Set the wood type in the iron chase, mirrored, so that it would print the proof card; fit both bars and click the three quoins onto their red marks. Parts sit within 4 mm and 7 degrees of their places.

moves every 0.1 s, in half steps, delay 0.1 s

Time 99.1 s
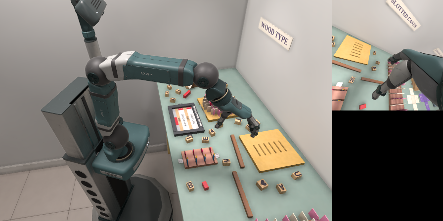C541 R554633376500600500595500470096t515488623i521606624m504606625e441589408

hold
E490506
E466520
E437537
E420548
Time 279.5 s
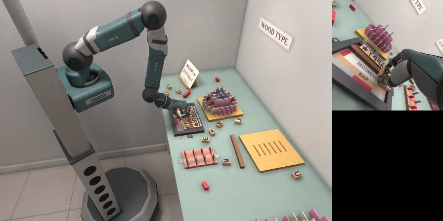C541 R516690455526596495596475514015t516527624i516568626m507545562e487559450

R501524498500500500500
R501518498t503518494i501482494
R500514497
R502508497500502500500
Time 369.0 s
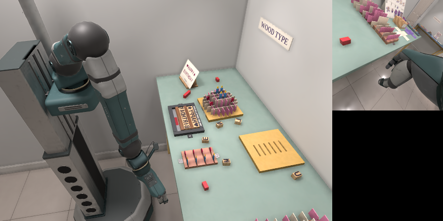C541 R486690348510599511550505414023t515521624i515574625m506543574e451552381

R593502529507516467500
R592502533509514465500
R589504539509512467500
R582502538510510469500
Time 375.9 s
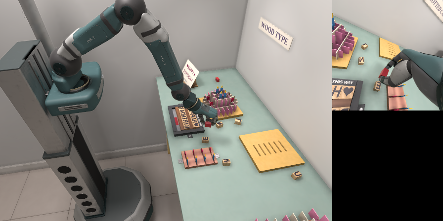C541 R542676430508599515596496472014t516528624i516567625m506545562e471546430

R480504612502478500500
R478504612502478500500
R472506609502478500500
R468510609500478500500
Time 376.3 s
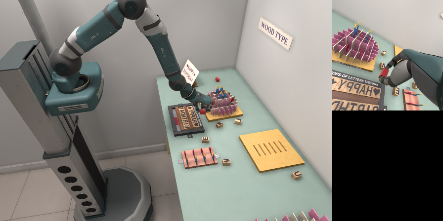C541 R538676453505599516599496488014t516528624i516567625m506545562e471546442

R463514606500478500500
R461520604502478500500
R458530595502480500500
R460538581502482500500
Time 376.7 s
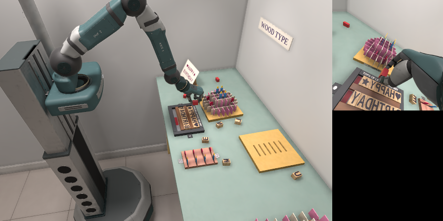C541 R531679475503599517600497504014t516528624i516567625m506545562e470547454

R472538555500488500500
R486532530500494500500
R494520513
hold
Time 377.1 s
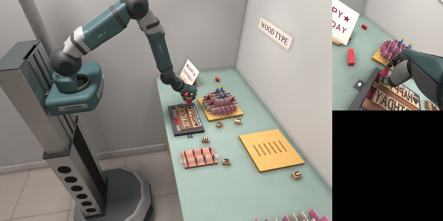C541 R525687487501599517599497513014t516528624i516567625m506545562e471553462

hold
R498498500500500500500
R500500500
R500506500
R502512500498498502500
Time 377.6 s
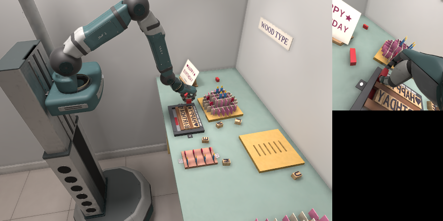C541 R525688488501599517599497514014t516528624i516567625m506545562e471554462

R502520500
R502524498498498500500
R501522494
R501516492
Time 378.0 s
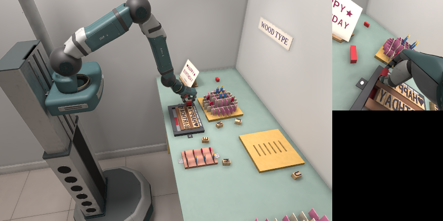C541 R525692488500599516599498515014t516528624i516567625m506545562e473557463

R501510494500502500500
R500508498
R500508500
R500506500
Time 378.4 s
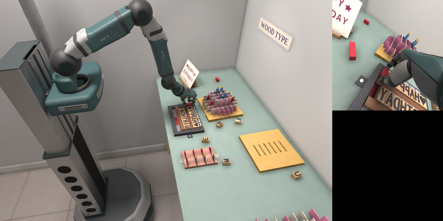C541 R525695487500599516599497514014t516528624i516567625m506545562e474559462

R500504500
hold
hold
Rt501509498i500491498
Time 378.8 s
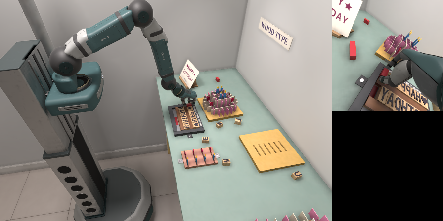C541 R525695487500599516599497514013t516528624i516567625m506545562e474560463

Rt500499500i500499500
Rt500498500i500502500
Rt500496500i501503500
hold
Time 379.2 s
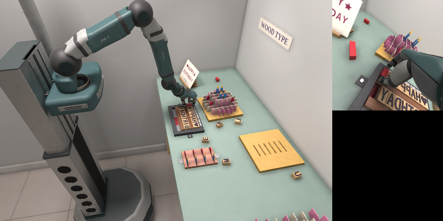C541 R525695487500599516599498514016t516526624i516569626m506545562e474560463

hold
hold
Rt500497501
R500492500
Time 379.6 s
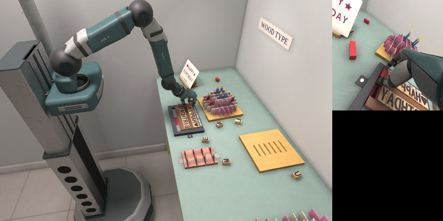C541 R525695487500599516599498514018t516525624i517571626m506545562e474560463

R498478500
R500454500500500500500t500498500i499500500m500499503
R500430500i499501500m500498507
R500414500m500498507
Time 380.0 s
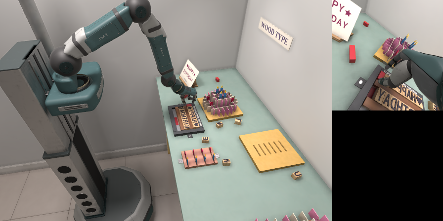C541 R525689487500599516599498514021t515522624i516571626m506545564e472556462

R500410500m500499507
R500420500m500500505
R500438500
R500460500m500501502
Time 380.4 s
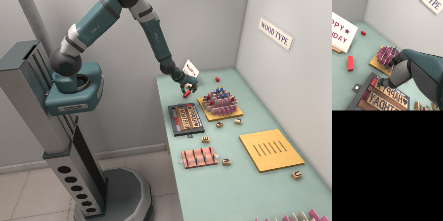C541 R525671487500599516599497514021t515522624i516572626m506543573e464541459

hold
hold
hold
R500500500
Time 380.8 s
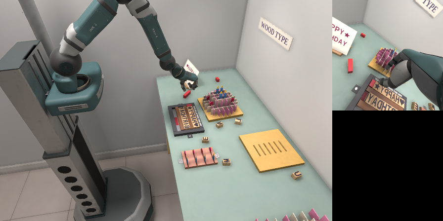C541 R525667487500599516599498514021t515522624i516572626m506544574e461537458

B503500495
B512500483
B525499466
B538498450
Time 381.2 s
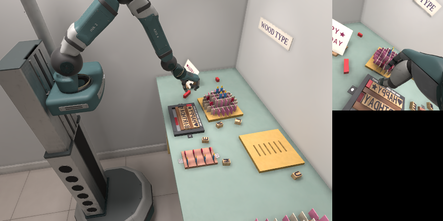C541 R527667484501599516599497513021t515522624i516572626m506544574e463537457

R506504499 B546498439
B550497434
R500500498 B550497433
B547497439
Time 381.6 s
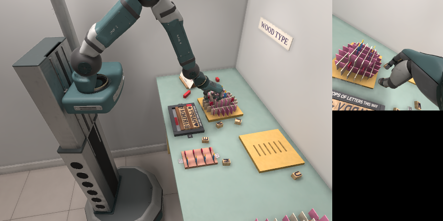C541 R556667456503599515600498493021t515522624i516572626m506544574e484537444

B539498450
B528499464
R494496503 B514499481
B508500500
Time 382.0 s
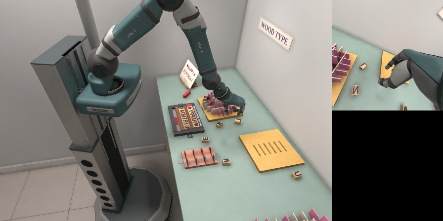C541 R573668434505599515598498480021t515522624i516572626m506544574e502537430

R495496503 B514500519
B527501537
R508504500 B539501551
R506504501 B548502562
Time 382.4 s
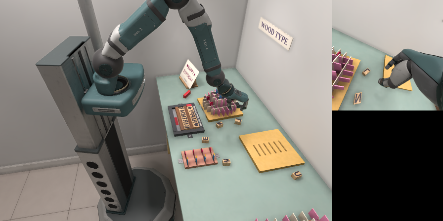C541 R579667443505599515599497486021t515522624i516572626m506544574e508537432

B552503568
B551503567
R500500502 B546502559
B538502548
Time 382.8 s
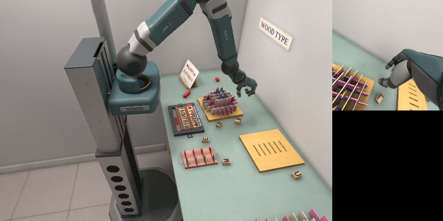C541 R596667471501599516600498506021t515522624i516572626m506544574e528537446

B525501533
R496498498 B511500514
R497496496
hold
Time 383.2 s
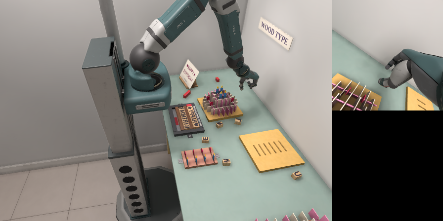C541 R602668483500599516599498514021t515522624i516572626m506544574e538537455

hold
hold
hold
hold
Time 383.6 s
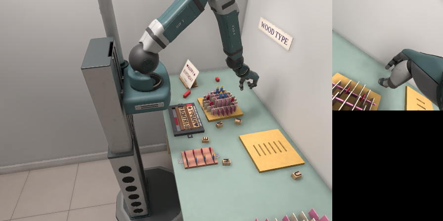C541 R602667483500599516599498514021t515522624i516572626m506544574e537537454

R498500514502500500500t500504500i500495500
R498500532504498501500i500495499
R496502558506496499500i499496500
R491502582508494499500t500505499i500494499m500500499
